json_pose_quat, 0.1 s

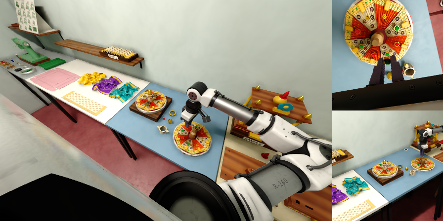R 609 94 948, 0 1 -100, -97 25 1, 15. Base. Camera 239 37 1451, 59 31 -74, 47 -88 0
{"arm": {"position": [0.609, 0.094, 0.948], "rotation": [0.001, -0.610, 0.792, 0.004], "gripper": 0.015}, "base": [0.000, 0.000, 0.000]}

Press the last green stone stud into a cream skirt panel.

{"arm": {"position": [0.617, 0.031, 0.934], "rotation": [-0.003, -0.621, 0.784, 0.005], "gripper": 0.000}}
